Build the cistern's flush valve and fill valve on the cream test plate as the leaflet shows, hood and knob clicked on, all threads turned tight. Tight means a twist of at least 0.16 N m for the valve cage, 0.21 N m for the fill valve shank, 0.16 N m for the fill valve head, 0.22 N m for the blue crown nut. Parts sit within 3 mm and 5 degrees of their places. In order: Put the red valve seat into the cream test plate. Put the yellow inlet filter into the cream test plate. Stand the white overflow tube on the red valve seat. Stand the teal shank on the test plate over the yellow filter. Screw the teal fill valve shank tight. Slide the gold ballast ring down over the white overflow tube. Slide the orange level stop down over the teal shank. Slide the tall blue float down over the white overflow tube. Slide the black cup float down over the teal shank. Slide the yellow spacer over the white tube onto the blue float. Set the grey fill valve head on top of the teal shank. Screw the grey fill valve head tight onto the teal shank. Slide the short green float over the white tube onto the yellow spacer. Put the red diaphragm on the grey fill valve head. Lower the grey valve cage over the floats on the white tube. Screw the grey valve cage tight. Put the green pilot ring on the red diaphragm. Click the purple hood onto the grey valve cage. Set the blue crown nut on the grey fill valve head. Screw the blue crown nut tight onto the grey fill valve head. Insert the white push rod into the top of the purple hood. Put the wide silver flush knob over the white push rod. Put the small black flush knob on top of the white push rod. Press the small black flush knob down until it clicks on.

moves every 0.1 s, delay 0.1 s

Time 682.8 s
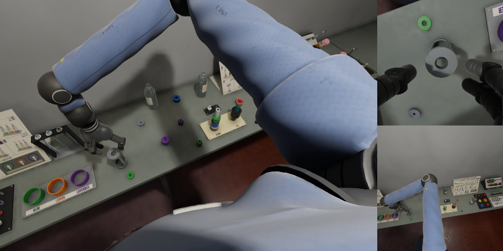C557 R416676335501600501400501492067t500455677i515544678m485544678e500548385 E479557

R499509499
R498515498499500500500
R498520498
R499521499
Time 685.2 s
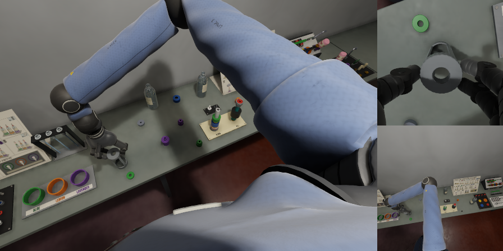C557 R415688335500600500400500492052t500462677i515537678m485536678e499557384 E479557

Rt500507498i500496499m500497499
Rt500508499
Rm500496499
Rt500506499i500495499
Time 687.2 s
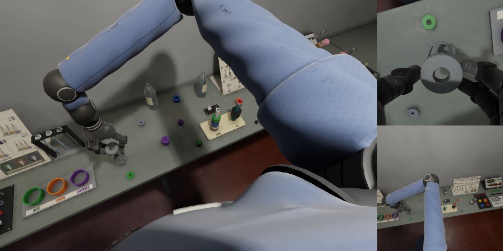C557 R419676337500600499401500484050t500463677i515537678m485536678e504548387 E479557

R533489512500483500500
R534486514500482500500e537483510
R533487514500482500500e536482508
R533487514500482500500e537482507
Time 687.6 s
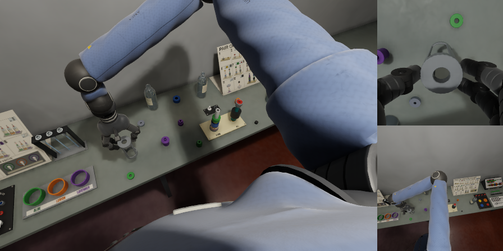C557 R433672343500600500408500460050t500463677i515537678m485536678e518541391 E479557

R534487514500481499500
R534487514500481499500
R534487513500482499500
R534486514500482499500e541484503
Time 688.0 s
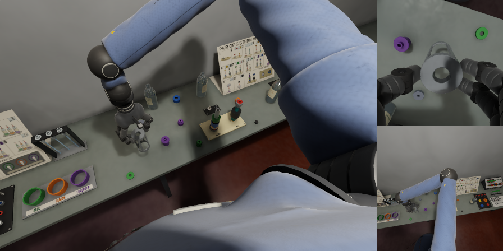C557 R448666350500600500424500436050t500463677i515537678m485536678e534533394 E479557

R534487513500482500500e539484500
R534487513500482500500e541485499
R533487514500482499500e542487499
R533487514500482499500e541488497
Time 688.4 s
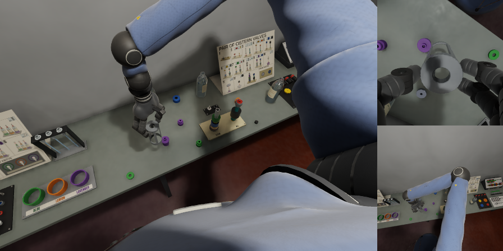C557 R463661356499600500444499417050t500463677i515537678m485536678e552526394 E479557

R533487514500482499500e542489496
R533487513500482500500e543490494
R534486514500481500500e544489492
R534487513500481499500e542489491
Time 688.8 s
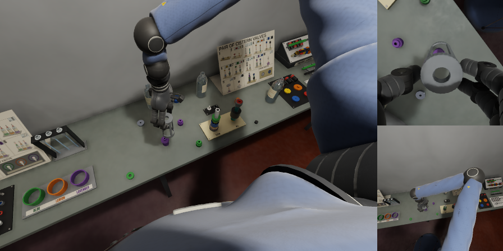C557 R478656363499600500470499405050t500463677i515537678m485536678e570521392 E479557

R534486514500482499500e541489489
R534487514500482499500e543492489
R533487514500482500500e543493487
R533487514500482500500e542493485
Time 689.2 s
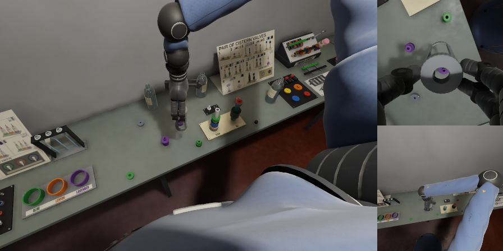C557 R493650370500600499498499400050t500463677i515537678m485536678e588516388 E479557

R534487513500482499500e541496485
R534486514500481499500e540496484
R533486514500481500500e538496482
R533486514501482500500e539497480
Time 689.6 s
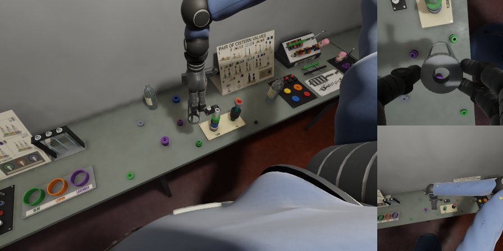C557 R508645377500600499526499403050t500463677i515537678m485536678e605513381 E479557

R533487513501482500500e537499480
R534489513500482499500e535500481
R533491514500482499500e534501481
R529494512500484499500
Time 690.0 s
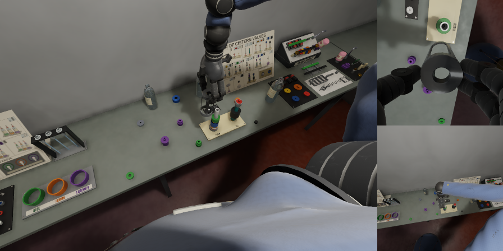C557 R523640384500600499552499414050t500463677i515537678m485536678e622511372 E479557

R524496510501486499500
R517499506501490499500
R510500503500495500500
R503499501500498500500
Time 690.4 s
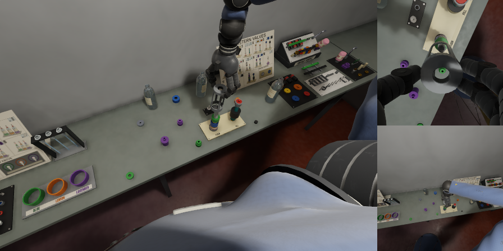C557 R534639389500600499569499427050t500463677i515537678m485536678e631513366 E479557

R500498499
hold
hold
hold
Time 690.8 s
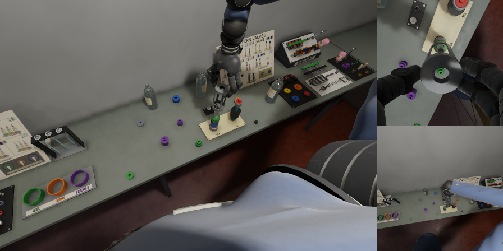C557 R536639389500600499570499428050t500463677i515537678m485536678e633513366 E479557

hold
R499498498
hold
hold
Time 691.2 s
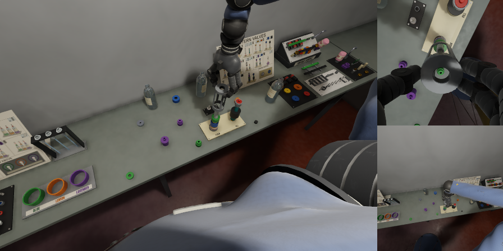C557 R536639389500600499570499428050t500463677i515537678m485536678e633513366 E479557

R498500498t500508498i500494499m500494498
R498504498501499499500t500515496i500488498m500488497
R498511497502499499500t500523493i500482496m500482496
R498517497t500523493i500482496m500482496
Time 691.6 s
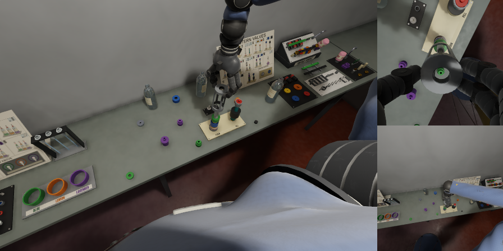C557 R535640389501600500570499429049t500464676i515536678m485535677e632514367 E479557

R499523497t500524493i500482496m500482496e502523505
R500527498e504528505
R500527498
R499523499
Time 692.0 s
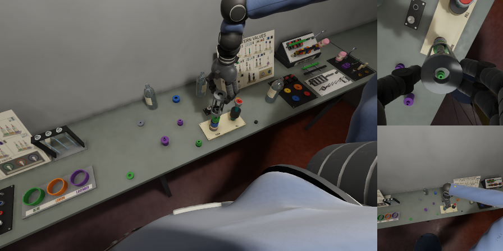C557 R535650388501600500570500429048t500465676i515536678m485535678e631521369 E479557

R499519499e501520503
R499518498501500500500e506525501
R499519498e504522501
R500520498
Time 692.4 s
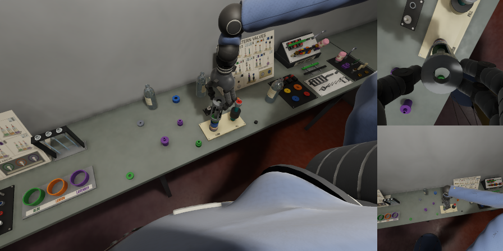C557 R535661389501600501570500429048t500465676i515536678m485535678e630530371 E479557

R499519499
R499517499
R499512498
R499505498
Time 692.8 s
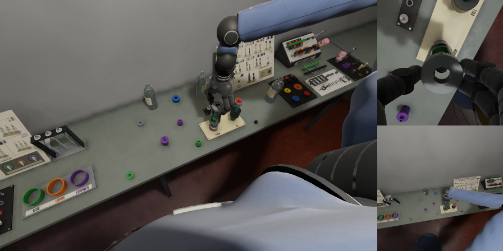C557 R535669389501600501570500429048t500465676i515536678m485535678e629535373 E479557

R500501498
hold
hold
hold
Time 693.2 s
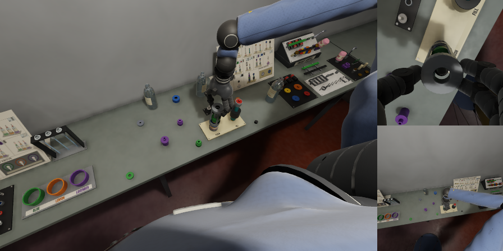C557 R535671388501600501570500429048t500465676i515536678m485535678e629536373 E479557

R499498499500501500500
R500498499
hold
hold
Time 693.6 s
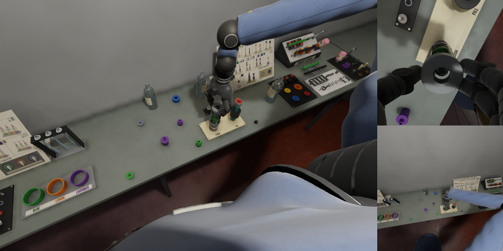C557 R535671389501600501570500428048t500465676i515536678m485535678e629536373 E479557

hold
R499499499
R499500499
R500502499
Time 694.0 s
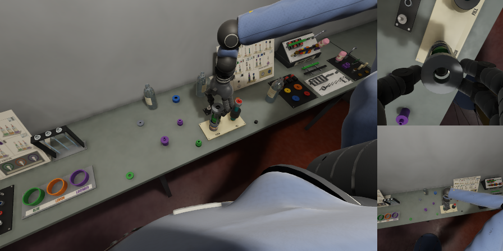C557 R535671389501600501570500428048t500465676i515536678m485535678e629536373 E479557

R500505499
R500507499
R499509499500500500500e502512500
R499511499e504518499
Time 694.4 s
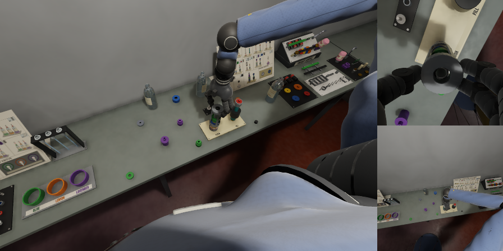C557 R536674389501600501570500428048t500465676i515536678m485535678e629538373 E479557

R500512498e503516499
R500510498e502511499
R499506498
R499502498
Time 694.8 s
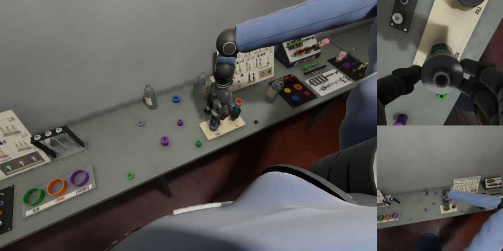C557 R536679389501600501570500428048t500465676i515536678m485535678e629543374 E479557

hold
hold
R499499499
R499501499
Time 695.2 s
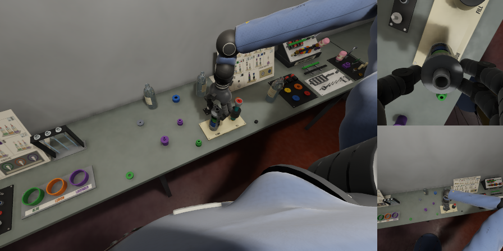C557 R535680389501600501570500428048t500465676i515536678m485535678e629543374 E479557

R499504499
R499506499500500499500
R499505499
R499503499
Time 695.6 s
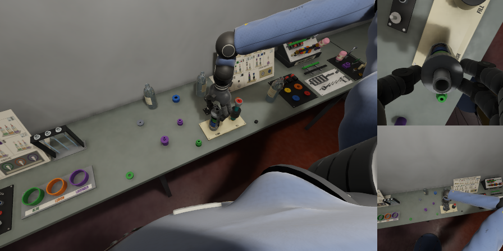C557 R535682389502600501570499428048t500465676i515536678m485535678e627544375 E479557

hold
R500499498
hold
hold
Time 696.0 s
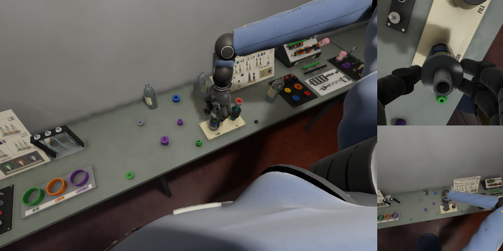C557 R535683389502600501570499428048t500465676i515536678m485535678e627545375 E479557

R500499499500520500500t500520494i500483496m500483496
R500499499500540500500t500518495i500485497m500485496
R500499499500546500500t500517496i500486497m500486497e504506498
R501499498501546500500t500516496i500487497m500487497
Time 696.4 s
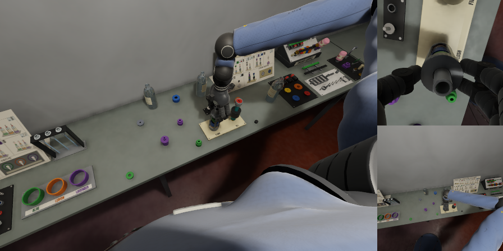C557 R535683389502600500546499411048t500465676i515536678m485535678e628547374 E479557

R500500498501547500500t500515496m500488497e504505498
R501499498500547500500i500488498
R500499498499549500500t500515496i500489498
R500499498499549500500m500489498e504506497
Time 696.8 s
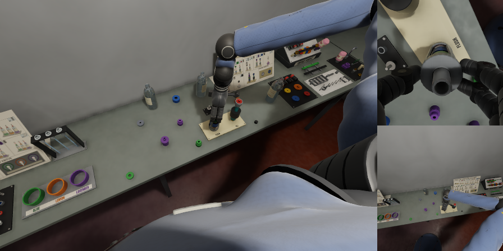C557 R536683389501600500476500403048t500464676i515535678m485534678e630549374 E479557

R500499497500549500500
R500499497500548500500
R500499497500549500500t500514497e505507496
R500499496500548500500i500490498
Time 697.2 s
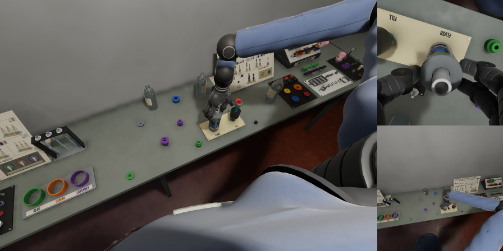C557 R536684389500600499416500445049t500464676i515535678m485534678e631553372 E479557

R499499496499547500500e506505496
R499499496499547500500e503506497
R498499496500547500500e504505497
R498499496500547500500e506506496
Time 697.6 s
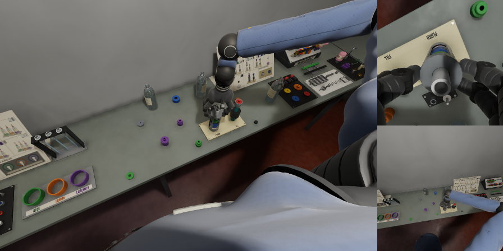C557 R536684389500600499401500515049t500464677i515535678m485534678e633554371 E479557

R498499496500547500500e506506496
R497499496500547500500e504506497
R497499496500547500500e502505498
R497499497500546501500e503504497
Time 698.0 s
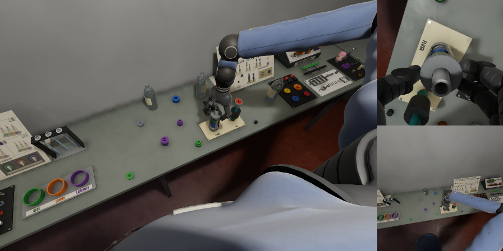C557 R536684388499600500435499576049t500464677i515535678m485534678e634556370 E479557

R497499497500545501500
R497499497500532500500
R497499498500513500500
R497499498
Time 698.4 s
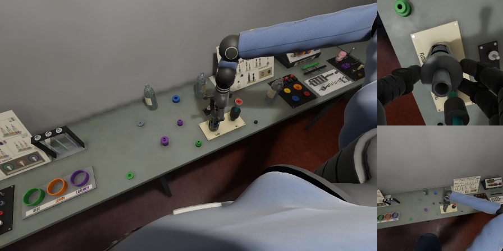C557 R536684388499600501492499600049t500464676i515536678m485535678e634558369 E479557

hold
Rt500512497i500490498m500490498
Rt500506499i500496499m500495499
Rt500499500i500501500m500501500
Rt500498500i500502500m500502500
Rt500497500i500502500m500502500
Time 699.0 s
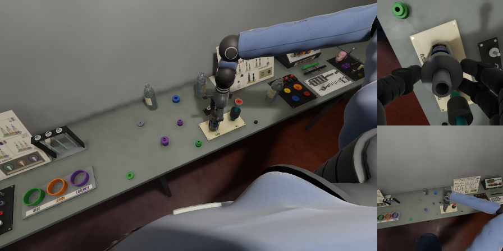C557 R536684388499600501495499600050t500464677i515537678m485536678e635558369 E479557

Rt500496500i500503500m500503500
R499499499500500500500t500495500i500504500m500505500
R499498499t500496500
hold
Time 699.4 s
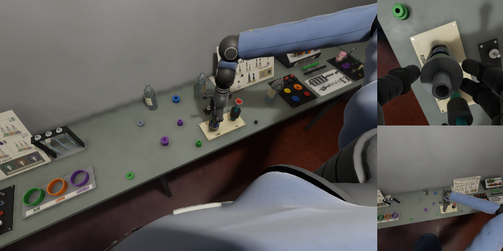C557 R536685388499600501495499600058t500459677i515540678m485540678e635558369 E479557

Rm500501500
R499499498500499500500t500499500
R499499499500485499500
R499498500500466498500
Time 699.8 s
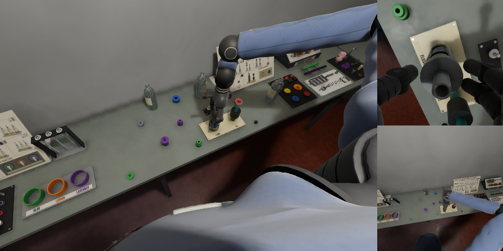C557 R536684388498600501494499600062t500457677i515542678m485542678e635558370 E479557

R499498500500456499500e495496503
R499499500500453499500
R500499499500452500500e498495501
R500498498500453500500
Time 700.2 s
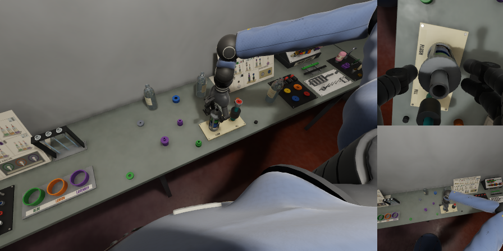C557 R536684389500600500438500579063t500457677i515542678m485542678e633557371 E479557

R500498498500452500500
R499499498500452500500e498497501
R499499499500453500500
R499498499500453500500e501496500
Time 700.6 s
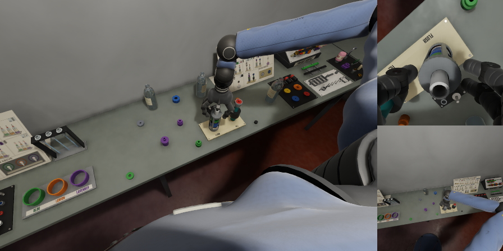C557 R536684388500600500402500518063t500457677i515542678m485542678e632555372 E479557

R499498499500453500500
R499498499501452500500e500496500
R500499498501452500500
R500499498500453500500e501495500
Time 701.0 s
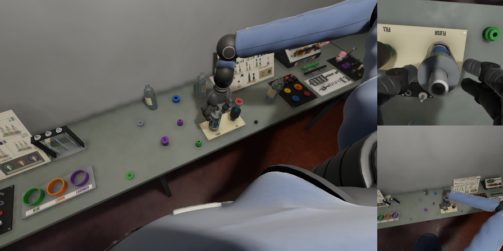C557 R535684389500600500414500448063t500457677i515542678m485542678e631552372 E479557

R500498499500453500500
R499498499500453500500e500494501
R499499498500453500500
R499498499500453500500
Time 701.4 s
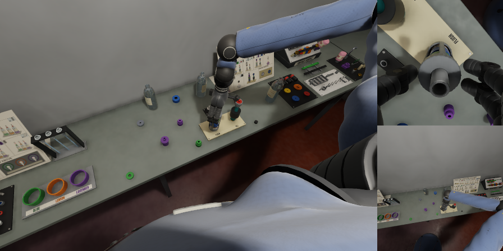C557 R536684388500600500470500405063t500457677i515542678m485542678e631550373 E479557

R500498499500452500500e499495501
R500498499500453500500
R499498498501453500500
R499499498500453500500e498496501
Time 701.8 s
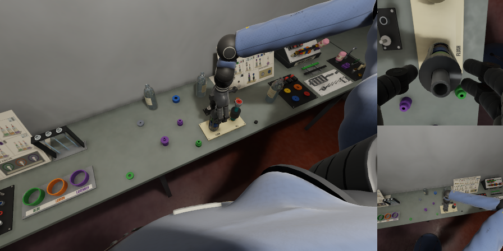C557 R536684389500600500541500409063t500457677i515542678m485542678e630548373 E479557

R499499499500453500500
R499498499500453500500e499494501
R500498499500454500500
R499499499500453500500e499493501
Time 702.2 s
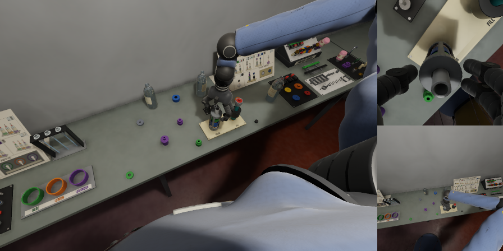C557 R536684388500600500591500459063t500457677i515542678m485542678e628545374 E479557

R499500498500453501500
R499497499500452501500
R500498498500453500500e498494501
R500499498501453500500
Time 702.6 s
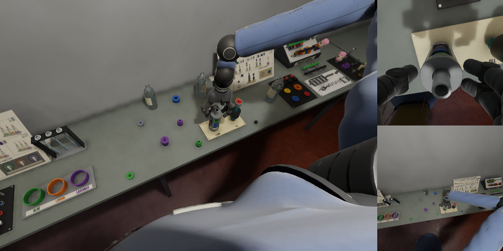C557 R536684389500600500596500529063t500457677i515542678m485542678e628543375 E479557

R499498499501453500500e498492501
R500498499500452500500
R499498499500463500500
R499499498500484500500
